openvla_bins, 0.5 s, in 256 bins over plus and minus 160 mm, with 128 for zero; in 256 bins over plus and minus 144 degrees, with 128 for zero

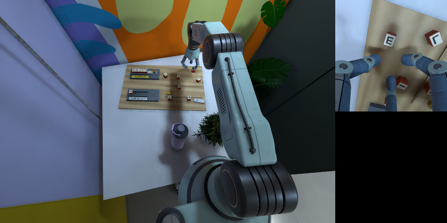R 148 -302 952, 3 40 91, -26 89 -38, 39, tips 0 -27 147, 24 13 146, -24 14 146. Base. Head -12 63. Camera 1545, 0 -45 -89

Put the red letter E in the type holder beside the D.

151 122 139 128 126 123 70 128 128 128 128 128 128 128 128 128 128 128 128 128 128
